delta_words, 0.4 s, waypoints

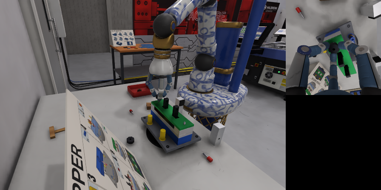R 69 260 541, -1 100 0, 86 0 -51, 23, tips 0 -19 146, 17 10 146, -17 10 147. Base. Camera 394, 1 44 90, 100 -2 0

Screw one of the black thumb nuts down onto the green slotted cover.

R down 10 tipaway 0 close 15t500504499i495498498m505497498 B500500500
